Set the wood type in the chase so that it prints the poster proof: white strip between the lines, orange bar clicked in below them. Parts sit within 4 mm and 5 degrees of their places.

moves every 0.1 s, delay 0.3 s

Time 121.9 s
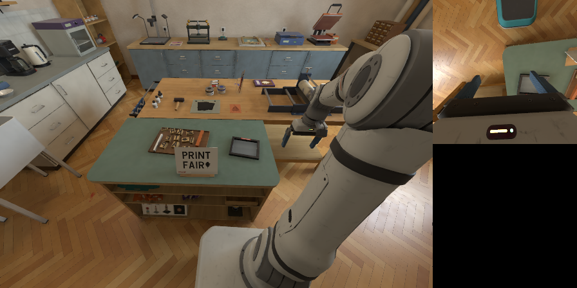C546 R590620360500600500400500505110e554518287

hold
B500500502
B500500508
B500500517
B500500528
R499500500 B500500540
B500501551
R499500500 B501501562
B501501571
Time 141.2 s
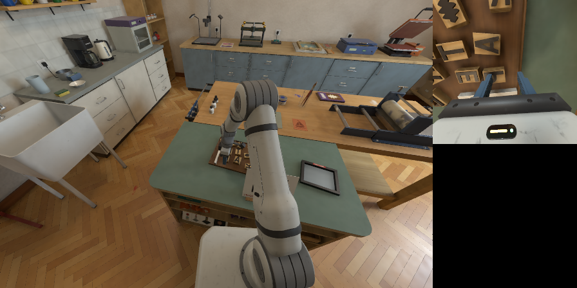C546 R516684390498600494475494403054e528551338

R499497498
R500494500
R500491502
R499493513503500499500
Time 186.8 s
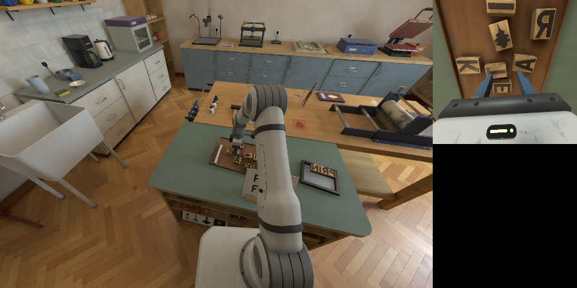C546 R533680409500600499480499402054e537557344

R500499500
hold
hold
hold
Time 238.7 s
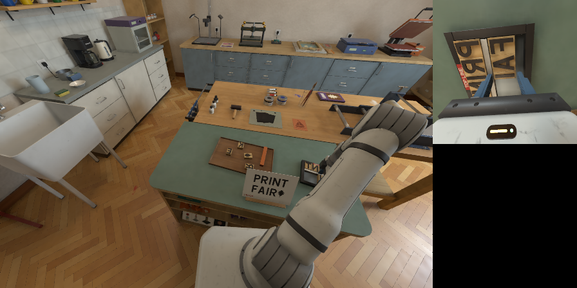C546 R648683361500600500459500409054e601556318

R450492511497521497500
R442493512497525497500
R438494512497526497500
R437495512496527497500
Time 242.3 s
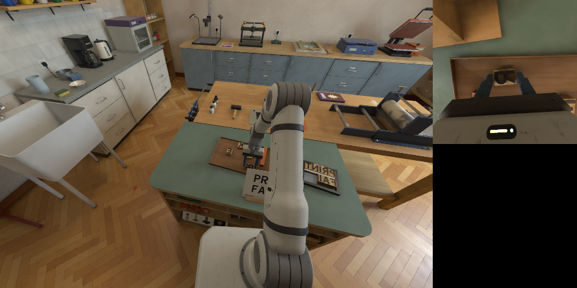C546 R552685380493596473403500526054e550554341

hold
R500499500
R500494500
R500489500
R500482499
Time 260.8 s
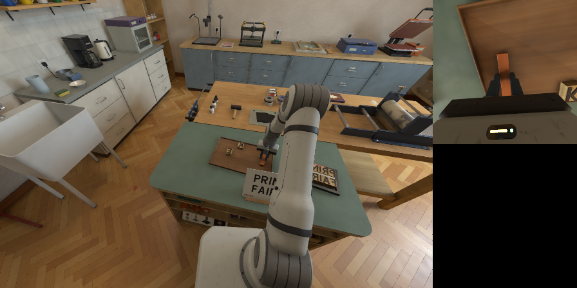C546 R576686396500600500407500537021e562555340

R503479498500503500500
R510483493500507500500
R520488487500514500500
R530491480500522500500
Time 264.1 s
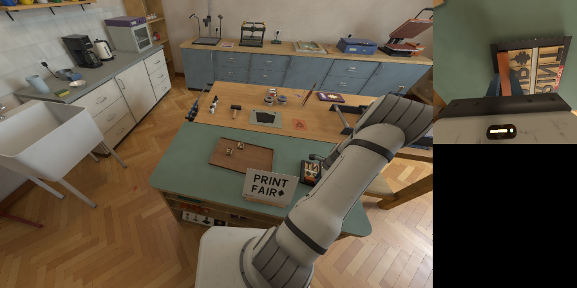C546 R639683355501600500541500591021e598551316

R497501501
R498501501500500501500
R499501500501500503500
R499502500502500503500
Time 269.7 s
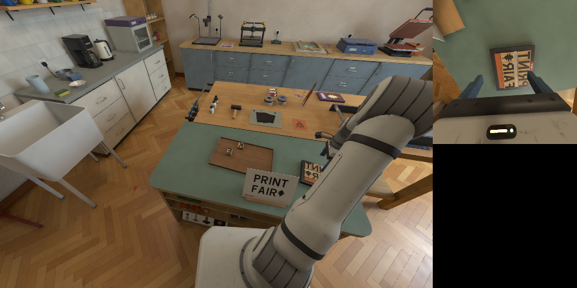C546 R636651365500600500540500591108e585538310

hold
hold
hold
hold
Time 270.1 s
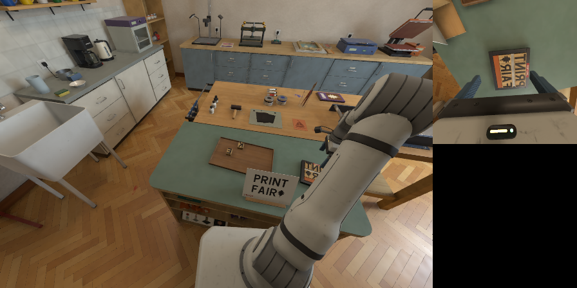C546 R635649367500600500540500591110e584537310

hold
hold
hold
hold
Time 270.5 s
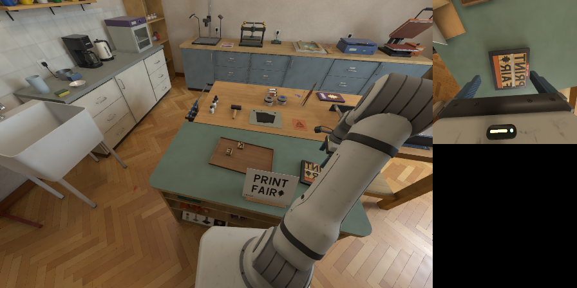C546 R635649367500600500540500591110e584537310

hold
hold
hold
hold
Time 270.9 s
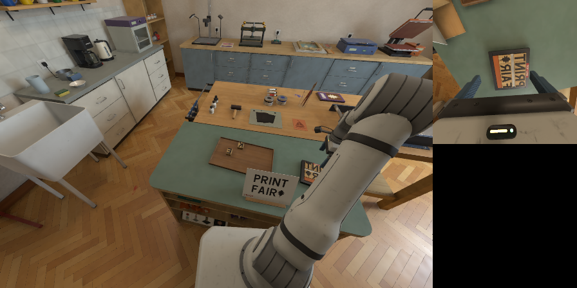C546 R635649367500600500540500591110e584537310

done
